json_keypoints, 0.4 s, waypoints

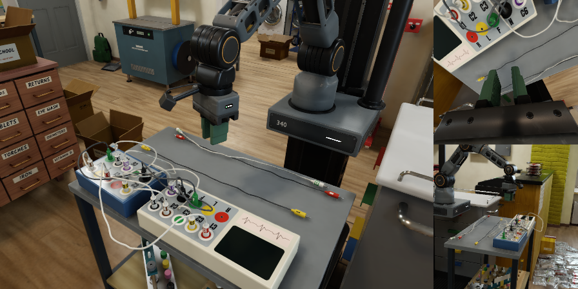R 557 -48 1050, 0 -1 -100, -34 -94 1, 21. Base. Camera 1004 283 1372, -69 -50 -53, -59 81 1
{"arm": {"points": [556.7, -46.4, 1170.2, 564.1, -28.1, 1050.1, 550.3, -66.9, 1050.4]}, "base": [0.0, 0.0, 0.000]}

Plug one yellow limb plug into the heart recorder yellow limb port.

{"arm": {"points": [555.5, -5.1, 1143.1, 539.2, 32.6, 1028.5, 513.7, 0.2, 1028.9]}}
